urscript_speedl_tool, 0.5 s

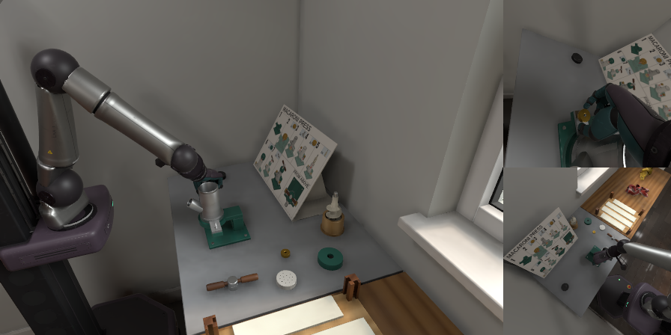R -179 598 852, 0 100 0, 35 0 94, 18, tips 12 24 124, 18 70 126, 6 45 69, -9 41 63, -22 40 57. Base. Camera 700, -3 50 87, 100 5 0

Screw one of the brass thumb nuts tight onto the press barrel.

speedl(in_tool([0.000, 0.000, 0.000, 0.00, 0.00, 0.00]), a=5)
rq_move(255)
set_thumb([-0.001, 0.035, -0.002])
set_index([0.007, -0.034, -0.006])
set_middle([0.000, 0.000, 0.000])
set_ring([0.000, 0.000, 0.000])
set_little([0.000, 0.000, 0.000])
set_base([0.000, 0.000, 0.000])
